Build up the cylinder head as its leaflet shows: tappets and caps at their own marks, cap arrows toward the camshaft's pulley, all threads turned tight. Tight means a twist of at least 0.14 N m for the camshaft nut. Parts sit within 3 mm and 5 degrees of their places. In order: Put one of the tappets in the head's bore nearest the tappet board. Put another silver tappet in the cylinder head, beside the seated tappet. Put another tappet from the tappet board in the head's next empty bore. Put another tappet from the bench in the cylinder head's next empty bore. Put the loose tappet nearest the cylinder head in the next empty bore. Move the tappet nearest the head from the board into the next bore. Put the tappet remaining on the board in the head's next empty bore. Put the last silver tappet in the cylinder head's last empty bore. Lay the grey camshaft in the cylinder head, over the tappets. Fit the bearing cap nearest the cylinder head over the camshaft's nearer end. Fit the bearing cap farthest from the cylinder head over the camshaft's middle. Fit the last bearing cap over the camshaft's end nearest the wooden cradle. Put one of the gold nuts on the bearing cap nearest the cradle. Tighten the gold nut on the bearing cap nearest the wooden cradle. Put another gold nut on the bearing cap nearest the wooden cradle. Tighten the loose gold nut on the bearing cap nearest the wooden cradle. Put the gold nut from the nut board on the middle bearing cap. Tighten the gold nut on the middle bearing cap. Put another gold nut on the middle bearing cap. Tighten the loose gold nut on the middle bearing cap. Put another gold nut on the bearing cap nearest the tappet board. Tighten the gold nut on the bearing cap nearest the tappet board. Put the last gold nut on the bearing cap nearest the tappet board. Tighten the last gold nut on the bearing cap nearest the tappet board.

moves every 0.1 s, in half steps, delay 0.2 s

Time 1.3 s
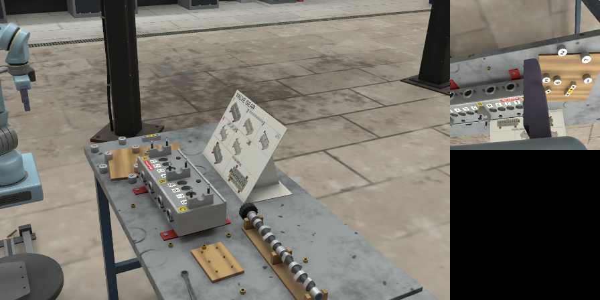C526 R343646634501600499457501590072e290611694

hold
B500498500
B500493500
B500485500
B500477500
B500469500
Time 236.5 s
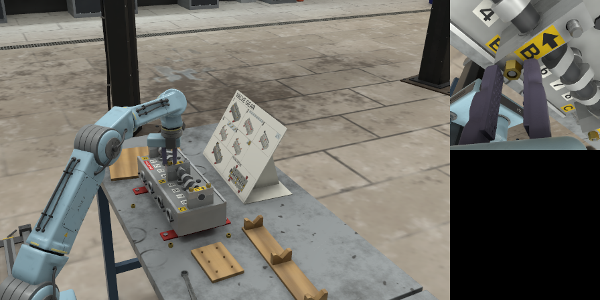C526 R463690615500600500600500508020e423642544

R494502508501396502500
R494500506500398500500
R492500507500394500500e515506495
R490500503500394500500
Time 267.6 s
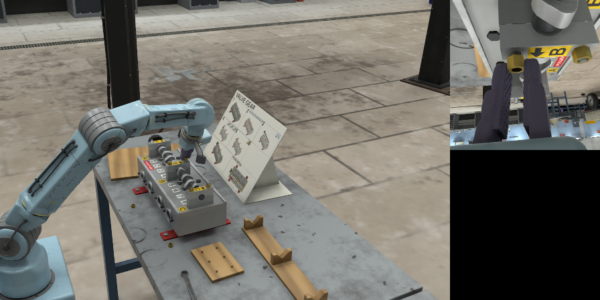C526 R471688621474591533423501436012e425635549

hold
hold
R498490501
R497472499
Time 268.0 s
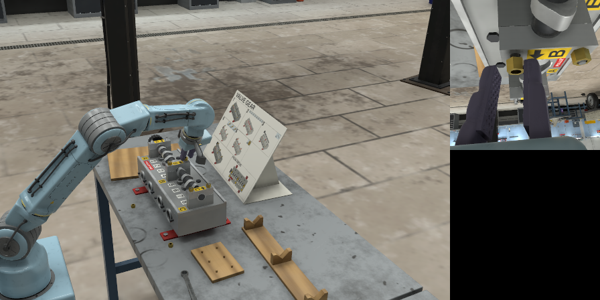C526 R471689620474591533423501436022e425635549

R497464497497500497500
R499472498491500492500
R500486500481500487500
R501496497470500478500
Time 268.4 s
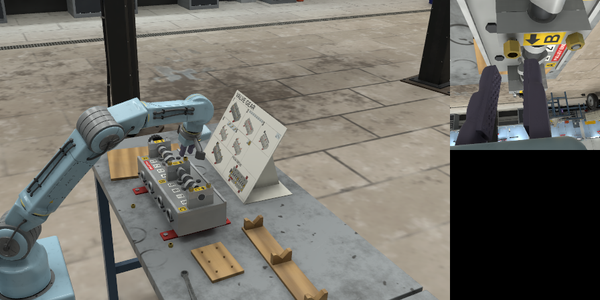C526 R471684620475591532423501436022e423633550

R503502497465500473500
R503502497466500473500
R503510497472500477500
R501520497483500486500
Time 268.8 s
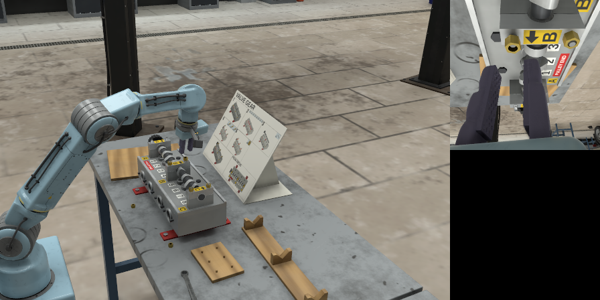C526 R471682619489598514423500436022e418630556

R502528499
R504530501
R503524501
R501512502
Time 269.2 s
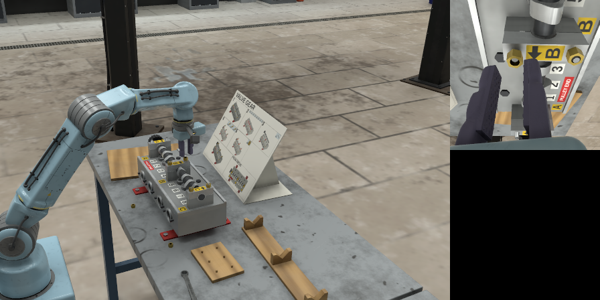C526 R472686619500600500423500436022e416629560

R500502500499500498500
hold
hold
R500500500500500500478
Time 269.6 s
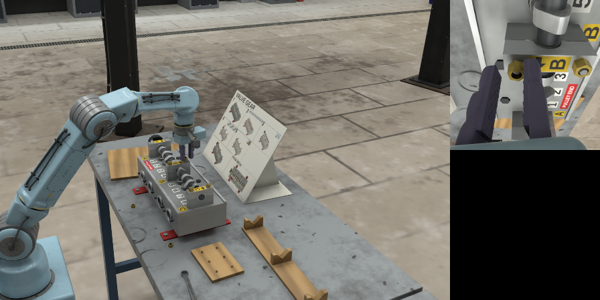C526 R472689619500600500423500436022e417630561

hold
hold
hold
hold
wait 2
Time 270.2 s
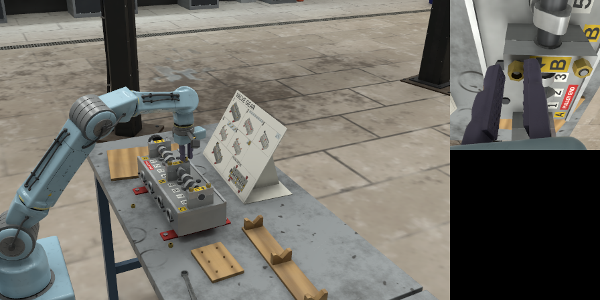C526 R472689619500600500423500436014e416630561

hold
R498500501500508500500
R498500501500526500500
R499500503500552500500
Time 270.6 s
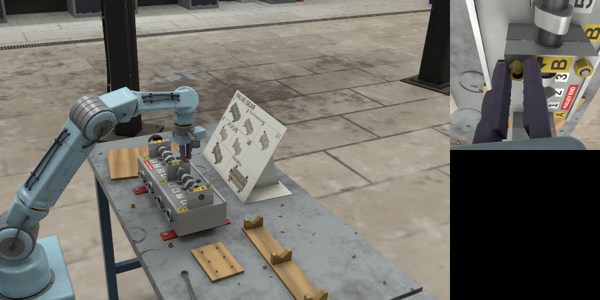C526 R472689620500600500423500437012e417630561

R499500504498578501500
R499500504498596501500
R500500506500602500500
R502500506499604498500
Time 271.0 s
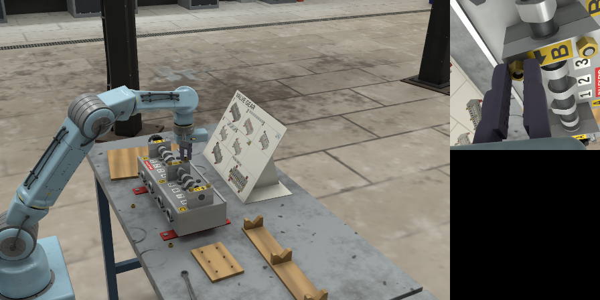C526 R472689620500600500402500478012e415629563

R504500505497608499500e494500514
R504500505498606501500
R506500505500608500500
R507500502497608499500
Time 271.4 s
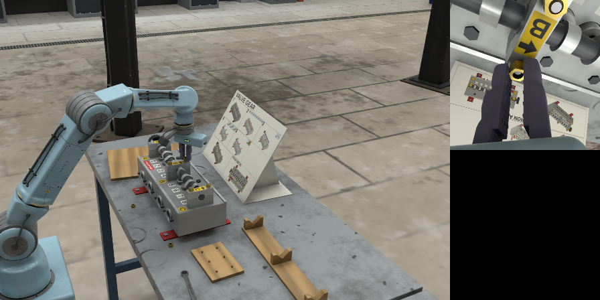C526 R472689621500600500416500554012e413629566

R507500502497608499500
R508500500497608499500
R508500500497604499500
R508500498499608498500
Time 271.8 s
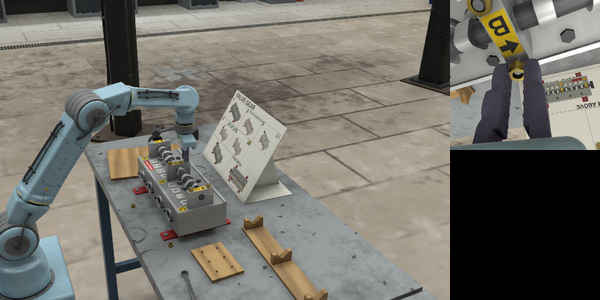C526 R473689622500600500481500598012e411629570

R507500496499606498500
R506500494497604499500
R506500494498608501500
R506500492498608501500
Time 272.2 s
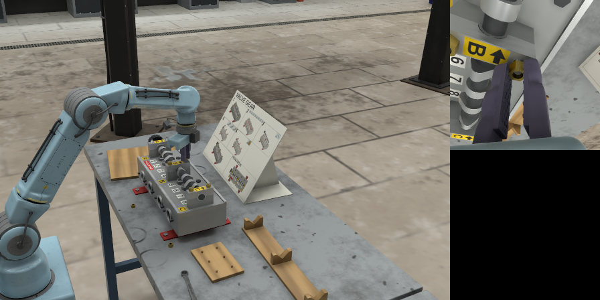C526 R474689622500600500557500582012e409629574

R504500492497606499500
R503500491497608499500e490500509
R501500491499606498500
R500500492499606498500
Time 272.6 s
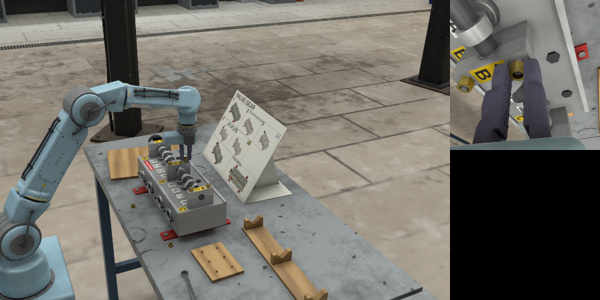C526 R475690621500600500599500515012e406629578

R499500490498606501500
R497500490498608501500
R498498492497598499500
R498498494497572499500
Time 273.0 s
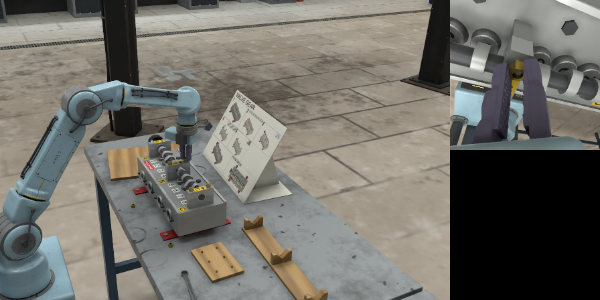C526 R474690620500600500579501439012e404629581

R499498496499544498500
R499498496500520500500
hold
hold
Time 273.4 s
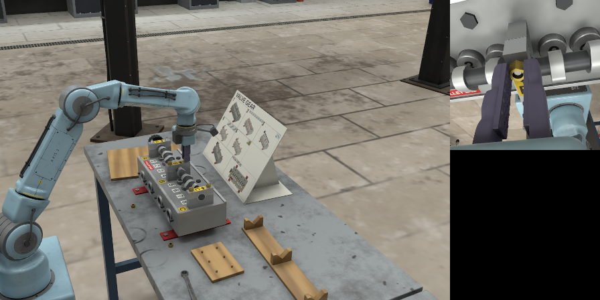C526 R474690620500600500543500410012e402629584

R501498496500498500510
R499498496500498500508
hold
R500500500
